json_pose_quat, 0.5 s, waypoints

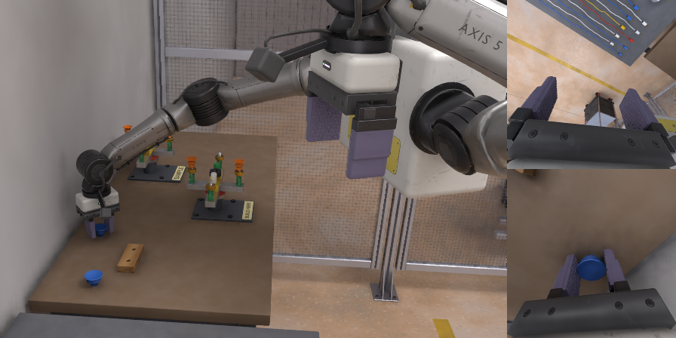R 632 -365 871, 0 0 -100, 94 34 0, 37. L 380 440 1387, 0 0 -100, 0 -100 0, 94. Base. Camera 633 925 1592, -28 -87 -40, -96 29 4
{"right": {"position": [0.632, -0.365, 0.871], "rotation": [0.001, 0.574, 0.819, 0.000], "gripper": 0.037}, "left": {"position": [0.380, 0.440, 1.387], "rotation": [0.000, -1.000, 0.000, 0.000], "gripper": 0.094}, "base": [0.000, 0.000, 0.000]}

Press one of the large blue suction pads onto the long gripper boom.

{"right": {"gripper": 0.000}}
